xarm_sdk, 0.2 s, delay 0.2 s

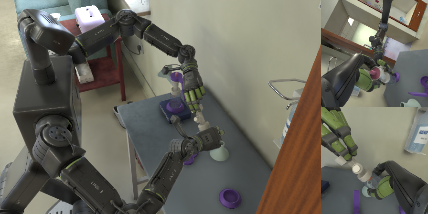R 571 -97 172, 24 59 -77, 94 5 33, 44, tips 15 17 124, 23 76 125, 6 76 125, -10 42 56, -22 42 51. L 538 -23 259, 28 -57 -77, 39 80 -45, 37, tips 15 -21 124, 23 -74 125, 6 -72 125, -10 -43 56, -22 -42 51. Base. Camera 242 -894 1095, 13 73 -68, 98 -17 0
right.set_servo_cartesian([570.8, -96.9, 172.5, 156.6, -32.6, 106.3])
right.set_gripper_position(391)
right.move_thumb(15.0, 16.8, 124.4)
right.move_index(23.4, 76.2, 125.4)
right.move_middle(5.6, 75.8, 125.1)
right.move_ring(-10.0, 42.5, 56.1)
right.move_little(-21.9, 41.6, 51.0)
left.set_servo_cartesian([538.1, -23.3, 259.1, -149.8, 26.4, 168.9])
left.set_gripper_position(331)
left.move_thumb(14.6, -20.6, 124.2)
left.move_index(23.3, -73.8, 125.2)
left.move_middle(5.9, -72.1, 125.1)
left.move_ring(-10.0, -42.8, 56.2)
left.move_little(-21.8, -41.9, 50.7)
base.move(0.0, 0.0, 0.0)

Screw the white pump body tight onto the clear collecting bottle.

right.set_servo_cartesian([572.3, -98.5, 173.7, 165.6, -31.9, 109.9])
right.set_gripper_position(258)
right.move_thumb(17.9, 52.8, 113.4)
right.move_index(21.8, 56.8, 121.2)
right.move_middle(5.2, 58.6, 120.0)
right.move_ring(-10.1, 42.6, 56.0)
right.move_little(-21.6, 41.6, 50.9)
left.set_servo_cartesian([538.4, -25.3, 258.6, -170.4, 38.2, 133.9])
left.set_gripper_position(199)
left.move_thumb(15.5, -43.5, 118.2)
left.move_index(21.9, -61.2, 122.6)
left.move_middle(6.4, -60.1, 121.2)
left.move_ring(-10.2, -42.2, 56.0)
left.move_little(-21.3, -41.5, 51.0)
base.move(0.0, -0.1, 0.0)
